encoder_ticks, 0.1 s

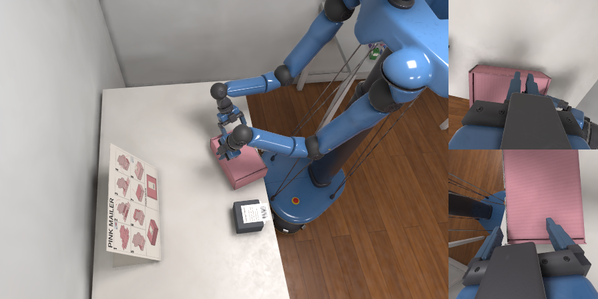R joints -10 20 79 33 -111 -91, 480 -30 885, -31 45 -83, 92 37 -14, 93. L joints -9 17 98 8 -97 29, 580 109 940, 28 -18 -94, 28 -92 26, 14. Torso joints 724. Base. Camera 761 772 2180, -14 -48 -87, -98 19 5
1932,2274,2945,2418,788,1011,93,1950,2237,3166,2138,943,2383,14,724,0,0,2048

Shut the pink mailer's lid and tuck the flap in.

1931,2276,2928,2411,801,1004,94,1948,2242,3161,2128,933,2380,14,724,0,0,2048
